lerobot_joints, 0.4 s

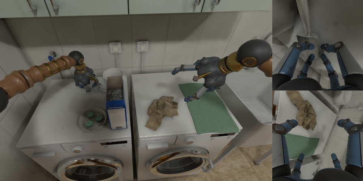R joints 82 83 -76 134 78 -72 73, 622 -329 272, 54 23 -81, 80 -42 42, 176, tips 0 -98 179, 98 0 179, 0 98 179, -98 0 179. L joints 33 82 -96 67 -105 69 -134, 915 259 32, 27 1 -96, -95 -15 -27, 38, tips 0 29 179, 29 0 179, 0 -29 179, -29 0 179. Torso joints 311. Camera 120 -9 711, 72 -7 -69, -9 -100 0
{"right_j1.pos": 82.3, "right_j2.pos": 83.2, "right_j3.pos": -76.3, "right_j4.pos": 133.5, "right_j5.pos": 77.5, "right_j6.pos": -72.3, "right_j7.pos": 73.2, "right_grip.pos": 90, "right_thumb_x.pos": 0.0, "right_thumb_y.pos": -98.0, "right_thumb_z.pos": 178.5, "right_index_x.pos": 97.9, "right_index_y.pos": -0.3, "right_index_z.pos": 179.0, "right_middle_x.pos": -0.2, "right_middle_y.pos": 97.5, "right_middle_z.pos": 178.7, "right_ring_x.pos": -97.8, "right_ring_y.pos": 0.3, "right_ring_z.pos": 179.0, "left_j1.pos": 33.4, "left_j2.pos": 81.9, "left_j3.pos": -95.7, "left_j4.pos": 66.6, "left_j5.pos": -105.4, "left_j6.pos": 69.0, "left_j7.pos": -134.5, "left_grip.pos": 19, "left_thumb_x.pos": 0.0, "left_thumb_y.pos": 28.6, "left_thumb_z.pos": 179.0, "left_index_x.pos": 28.9, "left_index_y.pos": 0.0, "left_index_z.pos": 179.0, "left_middle_x.pos": 0.0, "left_middle_y.pos": -28.9, "left_middle_z.pos": 179.0, "left_ring_x.pos": -28.9, "left_ring_y.pos": 0.0, "left_ring_z.pos": 179.0, "t1.pos": 311.5}

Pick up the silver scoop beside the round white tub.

{"right_j1.pos": 82.4, "right_j2.pos": 83.1, "right_j3.pos": -76.3, "right_j4.pos": 133.5, "right_j5.pos": 77.5, "right_j6.pos": -72.3, "right_j7.pos": 73.1, "right_grip.pos": 90, "right_thumb_x.pos": 0.0, "right_thumb_y.pos": -97.5, "right_thumb_z.pos": 178.5, "right_index_x.pos": 98.3, "right_index_y.pos": -0.3, "right_index_z.pos": 179.0, "right_middle_x.pos": -0.2, "right_middle_y.pos": 97.5, "right_middle_z.pos": 178.6, "right_ring_x.pos": -98.2, "right_ring_y.pos": 0.3, "right_ring_z.pos": 178.9, "left_j1.pos": 33.5, "left_j2.pos": 81.9, "left_j3.pos": -95.7, "left_j4.pos": 66.7, "left_j5.pos": -105.5, "left_j6.pos": 69.0, "left_j7.pos": -134.4, "left_grip.pos": 17, "left_thumb_x.pos": 0.0, "left_thumb_y.pos": 23.6, "left_thumb_z.pos": 179.0, "left_index_x.pos": 23.9, "left_index_y.pos": 0.0, "left_index_z.pos": 179.0, "left_middle_x.pos": 0.0, "left_middle_y.pos": -23.9, "left_middle_z.pos": 179.0, "left_ring_x.pos": -23.9, "left_ring_y.pos": 0.0, "left_ring_z.pos": 179.0, "t1.pos": 311.5}
